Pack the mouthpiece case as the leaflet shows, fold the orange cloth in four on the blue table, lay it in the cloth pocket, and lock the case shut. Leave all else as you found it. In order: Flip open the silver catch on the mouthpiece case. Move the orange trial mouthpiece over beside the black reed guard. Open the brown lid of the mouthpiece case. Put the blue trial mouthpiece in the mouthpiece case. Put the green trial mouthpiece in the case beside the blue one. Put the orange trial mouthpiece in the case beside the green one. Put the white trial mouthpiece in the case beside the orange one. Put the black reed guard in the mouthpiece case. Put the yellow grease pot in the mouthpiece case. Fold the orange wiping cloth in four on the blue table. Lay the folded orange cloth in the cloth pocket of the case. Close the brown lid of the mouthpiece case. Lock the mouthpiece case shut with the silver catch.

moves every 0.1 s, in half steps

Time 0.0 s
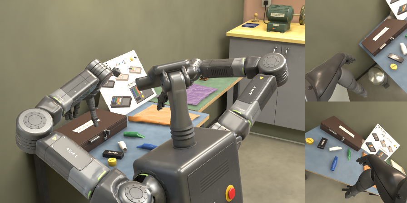C522 R513677652500600500423500564096t515488623i521606624m504606625r487607622l472604602e601619601 L434656587500600500577500436096t515512623i521394624m504394625r487393622l472396602e415626504

R500498498 L500498496
hold
R504498498
R508500497498502502500e512518503
R514504497496504504500e521534506
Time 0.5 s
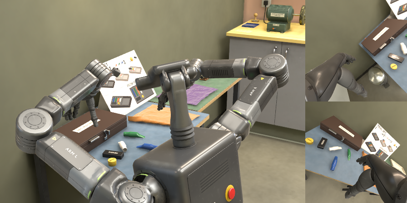C522 R514678652499600499424500565096t515488623i521606624m504606625r487607622l472604602e602620601 L434656587500600500577500436096t515512623i521394624m504394625r487393622l472396602e415626504

R516510499494506504500e525546510 L502498498
R516512499494506504500e525556512
R512516495493504507500e525566516
R503520492491502507500e522578522
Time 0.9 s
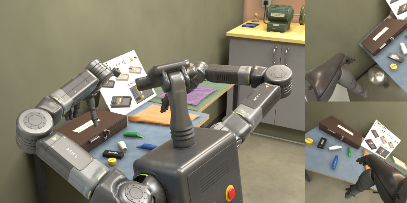C522 R516681652495600494426500567096t515488623i521606624m504606625r487607622l472604602e607631604 L435656588500600500577500436096t515512623i521394624m504394625r487393622l472396602e415626504

R495520488491502507500e512584529
R485522485490500505500e503588534
R472520482492498505500e489588539
R458516479494494502500e478584544
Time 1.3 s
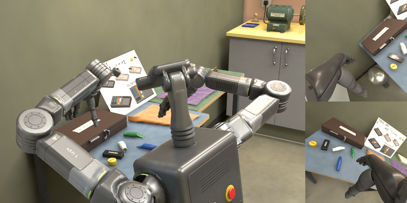C522 R513686649491599488426501567096t515488623i521606624m504606625r487607622l472604602e608648610 L435656587500600500577500436096t515512623i521394624m504394625r487393622l472396602e415626504

R448508476498492500500e462576549
R442500475502490500500e450564550
R437492471504488500500e442556549
R437484471506488498500e438540547
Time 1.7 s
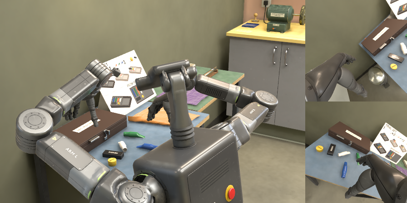C522 R501686644492599488421501561096t515488623i521606624m504606625r487607622l472604602e599661620 L434656587500600500577500436096t515512623i521394624m504394625r487393622l472396602e415626504

R439478471510490497500e437524541
R441472473512490497500e435510538
R447472472512492497500e440502531
R456470476512492497500e444500527
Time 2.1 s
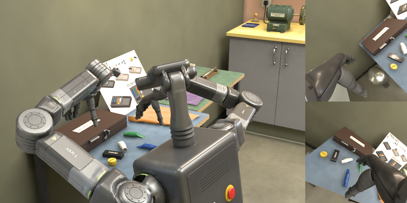C522 R490681640495600495418498557096t515488623i521606624m504606625r487607622l472604602e586664627 L434656587500600500577500436096t515512623i521394624m504394625r487393622l472396602e415626504

R466474479512494497500e456496520
R477480484510496497500e467498515
R485482489e481494508
R493490493e490496503
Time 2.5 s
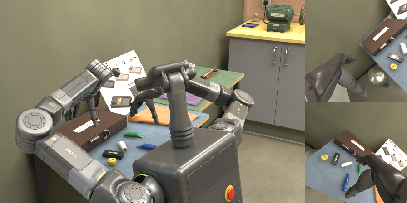C522 R486678638497600501416497554096t515488623i521606624m504606625r487607622l472604602e579664630 L434656587500600500577500436096t515512623i521394624m504394625r487393622l472396602e415626504

hold
R500500498502500500500
R500500498
hold
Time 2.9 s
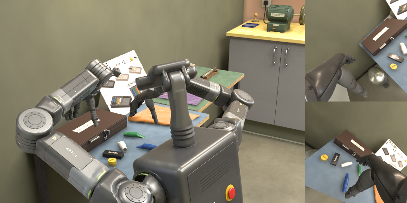C522 R485678638497600501416496554096t515488623i521606624m504606625r487607622l472604602e579663630 L435656588500600500577500436096t515512623i521394624m504394625r487393622l472396602e415626504

hold
hold
R501494494
R501492494
hold
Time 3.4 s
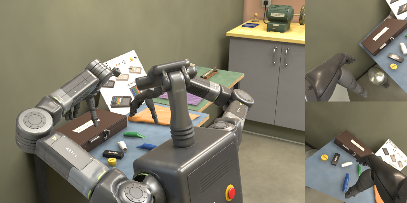C522 R486677637497600501416496554096t515488623i521606624m504606625r487607622l472604602e579663630 L435656587500600500577500436096t515512623i521394624m504394625r487393622l472396602e415626504

R500496496
hold
hold
B501498497
B506492488
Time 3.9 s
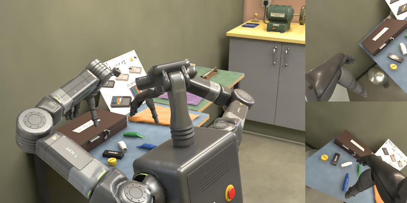C522 R486677638497600502416496555096t515488623i521606624m504606625r487607622l472604602e579663631 L435656588500600500576500435096t515512623i521394624m504394625r487393622l472396602e415626504

B514482473
B521471457
B526462445
B531454436
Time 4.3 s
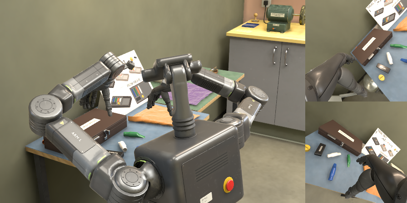C522 R506677658497600502425497566096t515488623i521606624m504606625r487607622l472604602e595663637 L449656616500600500567500426096t515512623i521394624m504394625r487393622l472396602e418626531

B533450430
B534449427
B533450427
B531452431
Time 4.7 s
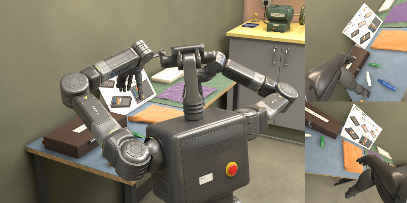C522 R545677685497600502441497580096t515488623i521606624m504606625r487607622l472604602e626663645 L480656656500600500549500413096t515512623i521394624m504394625r487393622l472396602e430626579

B527458440
B524466450
B518475464
B511485478
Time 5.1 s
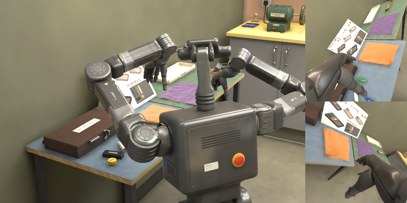C522 R572677697497600503452496588096t515488623i521606624m504606625r487607622l472604602e649663647 L504656677500600499537500407096t515512623i521394624m504394625r487393622l472396602e445626611

hold
hold
hold
hold
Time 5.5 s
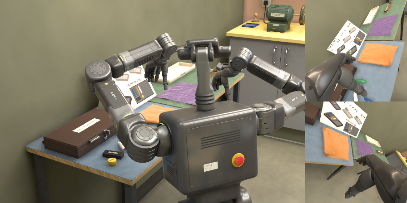C522 R572677696498600503452496588096t515488623i521606624m504606625r487607622l472604602e651663647 L503656677500600500537500407096t515512623i521394624m504394625r487393622l472396602e447626613

hold
hold
hold
hold
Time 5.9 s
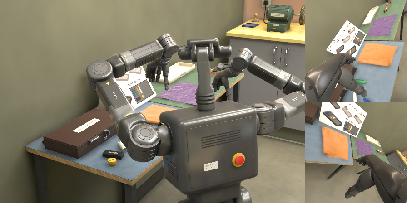C522 R573677697498600503452497588096t515488623i521606624m504606625r487607622l472604602e651663646 L504656678500600500537500407096t515512623i521394624m504394625r487393622l472396602e447626614

R498496496 L498498496
hold
Li501500500r500513502l500503502
Li502500500m501500500r500540494l502524507
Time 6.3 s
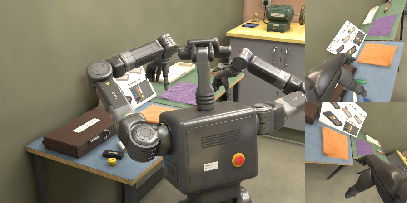C522 R573677697498600503452496588096t515488623i521606624m504606625r487607622l472604602e651663646 L504656678500600500537500407096t515512623i522394624m504394625r487400623l472397603e447626614

Lm502500500r502561468l506556494
Li502500500r503552450l507562465
Lr502526453l504539454
Lr501506474l502511463
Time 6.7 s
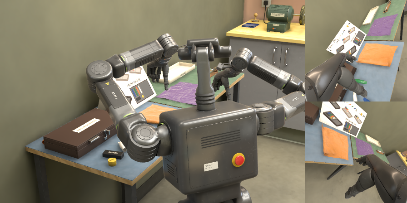C522 R573677697498600503452496588096t515488623i521606624m504606625r487607622l472604602e651663646 L504656678500600500537500407096t515512623i524395624m506394625r490460572l478463569e447626614

Ll501500487
Rt500501500i500499500m500499500r500499500l500499500 Lt500499500i500503501m500501500r500500496l501499495
R484500497500498500500t500506501i500494501m500493500r500493500l500495503 L487506493504498502500t500494501i500510501m500507500
R462504497500496500500t500511501i500489501m500488500r500488500l500492504 L473516486508496505500t500489501i500515501m500512500l500499498
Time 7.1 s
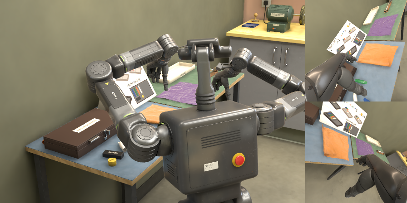C522 R572678697498600503452496588095t515492624i521601625m504602625r488602622l472602604e651663647 L503657677499600501537501407094t515509624i524402626m506398625r490460566l479461560e447626613

R429508496502492502500t500515501i500486501m500488500r500488500 L450534478515492511500t500485501i500512500m500512500
R401512496502488502500t500513500i500488500m500488500r500488500l501493503 L431548472523488514500t500487500i500510499m500512500
R385514496504486502500t500512500i500489500m500488500r500488500l501494503 L419560467527486516500t500488500i500511500m500512500
R381516496504486502500t500513500i500489500m500488500r500488500l500490503 L415562465528484518500t500487500i500512500m500512500e441528463
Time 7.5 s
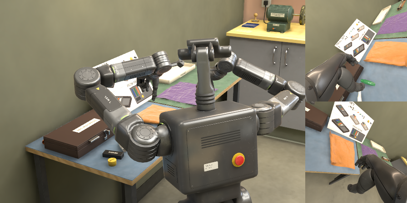C522 R552680697496600504445495583063t515508624i521586625m504587625r488586622l473593608e640666657 L489667673489598516544519412062t515492624i524417625m506414625r490460566l479461560e436630608

R381516496504486504500t500514500i500488500m500488500r500488500l500486502 L415564465528484518500t500487500i500513500m500512500e446524460
R383516498502486504500t500511500i500488500m500488500r500488500 L417564467528484518500t500489500i500505500m500512500
R381514498504486504500t500505500i500497500m500498500r500494500l500492499e407506544 L417564467528484518500t500497500i500505500m500505500
R379514498504486504500t500497500i500499500m500499500r500499500l500498499e405504538 L415564465528484520500t500498500m500505500
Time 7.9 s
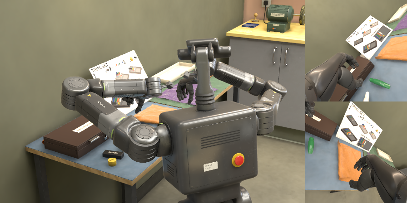C522 R529684697494600506437492578041t515520624i521575626m504576625r488575622l473578610e622668667 L472680668475591533549541423041t515481624i524426625m506425625r490460566l479461560e426636600

R381514496504486504500t500501500i500498500m500497500r500498500l500500499e404504532 L415564465530484520500t500501500i500501500m501500500
R381516496504486504500t501510498i500492499m500495499l500497500e402508526 L415566467530484520500t500491499i499504500m500506499r500499499l500500499
R381516496504486504500t500500499i500499500m500499500r500499500l500499500 L415566469528486518500t500498500i500501500m500501500r500499500
R381516498504486504500t500502500i500499500m500499500r500499500l500497500 L417564469528486518500t500493499i500504499m500504499
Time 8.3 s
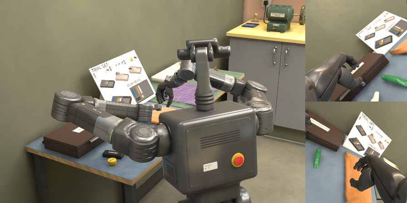C522 R505687697492599507430489571035t515523623i521571625m504574625r488573622l473576609e603669673 L455693662460579546550561438033t515477624i523429625m506429625r490460565l478461559e418646594

R383516498504486502500t499497501i500502500 L431554472523488516500t500502500i500499500m500499500r500500501
R383516498504486504500 L450538480519490512500e485530485
R385514498504486504500 L471520488511494507500l500500501
R385516498502488504500
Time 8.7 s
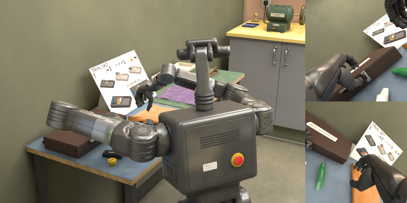C522 R482691697490599508424487564036t515521624i521572625m504573625r488573622l473575609e583670674 L445700659452571552549570448035t515478624i523428625m506428625r490460566l478461560e415653590

R385516498504488504500
R383516498504486504500e400496476 Ll501500500
R386516500504486504500e401492470
R388512499504486504500e398490462
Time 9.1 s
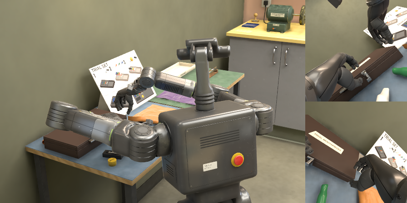C522 R458695697488599509419485556036t515521624i521572625m504573625r488573622l473575609e563669669 L445700659452571552549570448036t515479624i523428625m506428625r490460566l479461560e415653590

R403512498502488504500e410490461
R428508498502492504500e433480468
R462504501502496504500e464482481
R488498503
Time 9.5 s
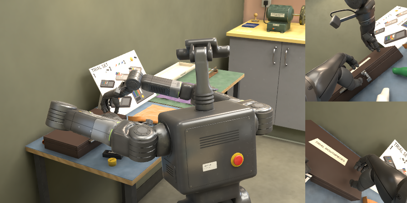C522 R445697697486599509416483552036t515521624i521572625m504573625r488573622l473575609e549666663 L445700659452571552549570448036t515479624i523428625m506428625r490460566l479461560e415653590

R502498502
hold
hold
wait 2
R506496501 L504494500
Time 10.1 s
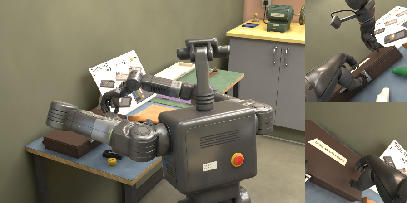C522 R445697697485598510416482552036t515521624i521572625m504573625r488573622l473575609e549666663 L445700659452571551549570448036t515479624i523428625m506428625r490460566l479461560e415653590

hold
hold
hold
R504500498
R504512498
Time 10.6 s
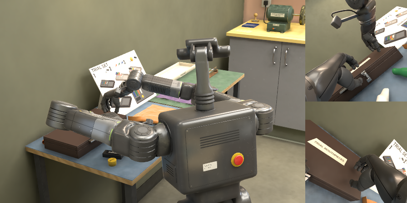C522 R445697697485598510416482552036t515521624i521572625m504573625r488573622l473575609e549666663 L445699659452571551549570448036t515479624i523428625m506428625r490460566l479461560e415653590

R504522500
R504524500
R504516500
R502520500 L502498498
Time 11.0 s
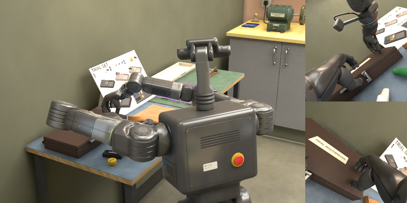C522 R446699697485598510416482552035t515522624i521572625m504573625r488573622l473575609e550668663 L445699659452571552549571448036t515479624i523428625m506428625r490460566l479461560e415653590

R502522502
R500524502
Rt501498501
Rt501497501
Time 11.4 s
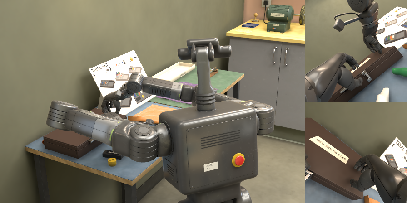C522 R446699697485599509416483552034t514523624i521572625m504573625r488573622l473575609e549668663 L445699658452571552549571448036t515479624i523428625m506428625r490460566l479461560e415653590

hold
L500498502
R500524502t501496502 L493500509
R500528502 L480506520
Rt502495502 L476508526
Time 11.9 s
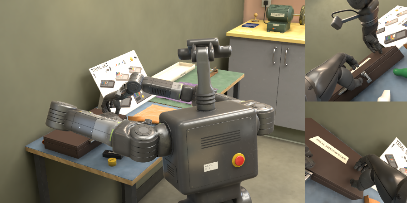C522 R446699697485599509416483552034t514523624i521572625m504573625r488573622l473575609e549668663 L443700661452571551549570448036t515479624i523428625m506428625r490460566l479461560e414653590

L484506529
L499502530
Rt502494501 L511500529
L514500527
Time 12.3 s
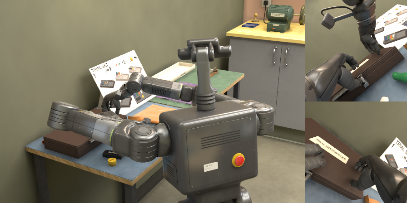C522 R446699697486599509416483552034t514523624i521572625m504573625r488573622l473575609e549668663 L443701666452571551549570448036t512479624i523428625m506428625r490460566l479461560e415654591

Rt502493501 L516504525e516498529
Rt503493502 L516510527
R500530504 L514514529t510498501
Rt505492502 L512512525t515499502
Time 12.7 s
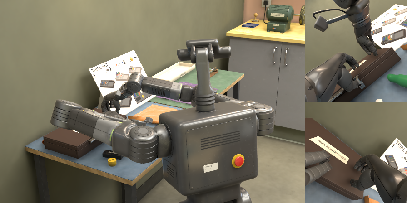C522 R446699696486599509416483551034t513523624i521572625m504573625r488573622l473575609e549668663 L444702668451571551548570448037t500480622i523428625m506428625r490460566l479461560e418654595

Lt519498502
L505506512t514498501
Rt504491501 Lt501499500
R500532500 Lt499501500
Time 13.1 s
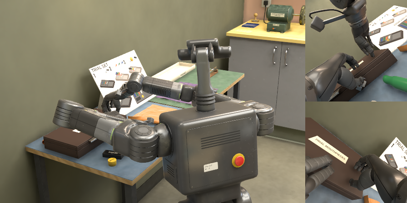C522 R446699697485599509416483552035t516523624i521572625m504573625r488573622l473575609e549668663 L446703671452571552548570448034t518477624i523428625m506428625r490460566l479461560e419655597

R504530500t502491501 L502498498t498502500
R524528498500504500500e531506515 L513490485t497501500
R548522496500508500500t502490501e557496527 L520478474500498500500t498499500
R582514495500514498500e585498537 L512454477498494496500t498500500
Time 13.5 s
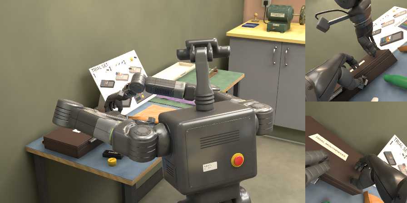C522 R451700697486599509418483554027t521530623i521572625m504573625r488573622l473575609e554667666 L448701668452571551549570448035t516478624i523428625m506428625r490460566l479461560e419654597

R610504493498516498500t497481503e604502541 L491438487493488493500
R626496491498518498500t494480503e611502537 L454450498489480485500
R624482490498518498500t496497500 L424474506484476479500
R621478488496518498500t498507499 L404490508482472475500
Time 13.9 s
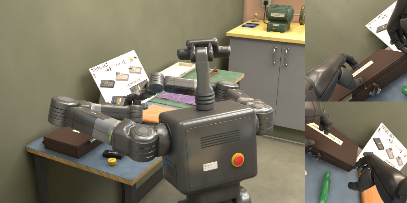C522 R474699695488599509425485564044t516513625i521572625m504573625r488573622l473575609e574667672 L438694667454580538563560451035t515478624i523428625m506428625r490460566l479461560e416649591

R619480488496518496500t499509499 L402496508482472475500e483494463
R622480490496518496500 L403496510482470475500e490492475
R622478492496518496500 L405496512482470477500e493496483
R622478492496520496500 L405494512484472477500e495500488
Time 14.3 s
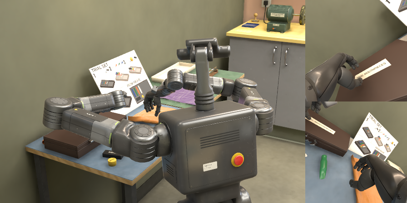C522 R497695694491599508433488573037t515520625i521572625m504573625r488573622l473575609e594666674 L418693669463591519581542459035t515478624i523428625m506428625r490460566l479461560e413648585

R622480490496520496500t500501500 L405498510484472475500e500496498
R620480490496518496500 L403496510484472475500
R620480492496518496500e598486478 L403496510482470477500
R620478492496518496500e598484470 L403498510482470477500
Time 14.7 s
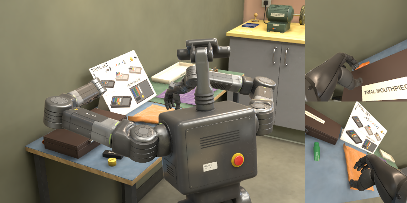C522 R520692692493600507443491581036t515521625i521572625m504573625r488573622l473575609e613664671 L399694671477597501593523472035t515478624i523428625m506428625r490460566l479461560e413647585

R622478490496518496500e597486464 L403502510482470477500
R622478490496518496500e593492458 L402512508484472477500
R622480490496520496500e594492452 L408526508486474477500
R620478492496520498500e593488442 L426532506490478481500
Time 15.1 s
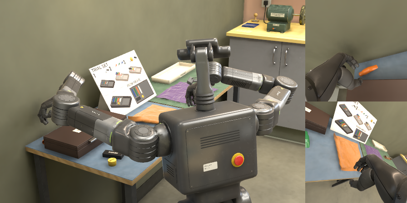C522 R544688690496600505454494588036t515521625i521572625m504573625r488573622l473575609e632662663 L382697672495599488599504489035t515478624i523428625m506428625r490460566l479461560e418649594

R618478490496518498500 L452530502495486488500
R620478490498518496500 L476520500499492494500
R620480490498518496500
R618480490496518496500
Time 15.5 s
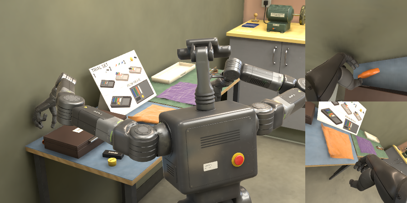C522 R567684688498600504465496594036t515521625i521572625m504573625r488573622l473575609e649660649 L377700673500599487600499494035t515478624i523428625m506428625r490460566l479461560e421652600

R618480490496518496500 L500498498500500502500
R616480490496518496500
R610482493496518496500
R588486493498514498500
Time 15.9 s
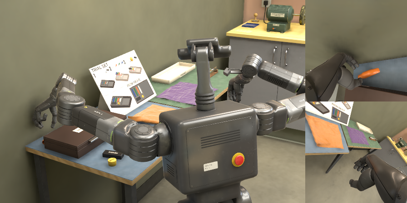C522 R589681687500600501477499597036t515521625i521572625m504573625r488573622l473575609e662660632 L377700673499599487600500494035t515478624i523428625m506428625r490460566l479461560e421652600

R562488495498510498500
R532492495
hold
hold
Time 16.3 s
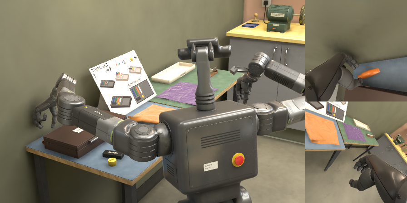C522 R595680686500600500480500598036t515521625i521572625m504573625r488573622l473575609e665660626 L377700673499599487600500494035t515478624i523428625m506428625r490460566l479461560e421652600

hold
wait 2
R498498498
R496500498 L500498496
hold
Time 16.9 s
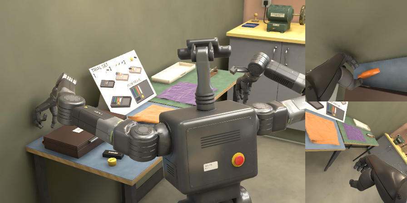C522 R595680686500600500480500598036t515521625i521572625m504573625r488573622l473575609e665660626 L377700673499599486600500494035t515478624i523428625m506428625r490460566l479461560e421652600

hold
hold
L500506498500494500500t500501500i500499500m500499500
L500514498500490500500
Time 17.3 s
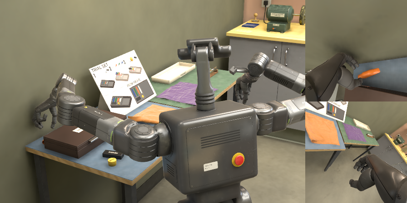C522 R595680686500600500480500598036t515521625i521572625m504573625r488573622l473575609e665660626 L377701672500599487600500496036t515479624i523428625m506428625r490460566l479461560e421652600

L500524500500488500500
L500530500500488500500
L500534498
L500536498
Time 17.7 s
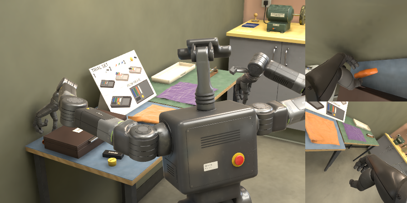C522 R595680686500600500480500598036t515521625i521572625m504573625r488573622l473575609e665660626 L377708673500599486600500503037t515479624i523427625m506427625r490460566l479461560e423655603

L500532498
L502530498
L502526498
L500520498
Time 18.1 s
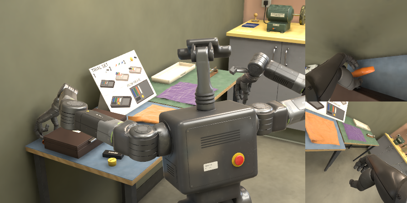C522 R595680686500600500480500598036t515521625i521572625m504573625r488573622l473575609e665660626 L377714673500599486600500503037t515479624i523427625m506427625r490460566l479461560e423658603

L500510498
hold
hold
Lt500497500i500503500m500502500
Lt500492500i500508500m500508500
